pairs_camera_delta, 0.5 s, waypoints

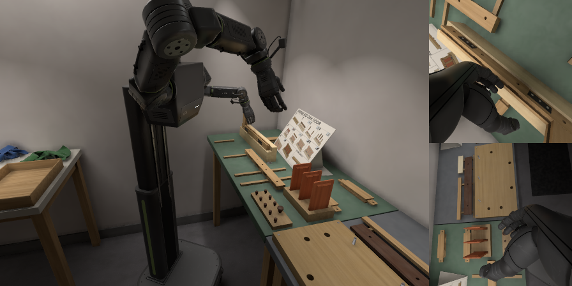R 224 -146 737, 64 39 66, -9 89 -44, 63, tips 13 1 104, 18 77 106, 3 77 106, -10 77 102, -23 78 90. L 230 -163 1547, 25 41 88, -24 -85 47, 53, tips 13 -7 105, 18 -72 105, 3 -73 105, -11 -72 102, -23 -75 92. Base. Camera 640, 0 -92 -39

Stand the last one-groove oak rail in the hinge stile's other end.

R: position x=+8 y=+1 z=+4 rotation rx=-0.1 ry=-0.1 rz=+0.3 thumb thumb_x=+0 thumb_y=-1 thumb_z=+0 index index_x=+0 index_y=+0 index_z=+0 middle middle_x=+0 middle_y=+1 middle_z=+0 ring ring_x=+0 ring_y=+1 ring_z=+0 little little_x=+0 little_y=-1 little_z=+1 | L: position x=+6 y=+2 z=+4 rotation rx=-0.1 ry=-0.1 rz=+0.3 thumb thumb_x=+0 thumb_y=+0 thumb_z=+0 index index_x=+0 index_y=-1 index_z=+0 middle middle_x=+1 middle_y=+0 middle_z=+0 ring ring_x=+0 ring_y=+0 ring_z=+0 little little_x=+0 little_y=+0 little_z=+0 | base forward=+109 left=+78 turn_left=+0.0
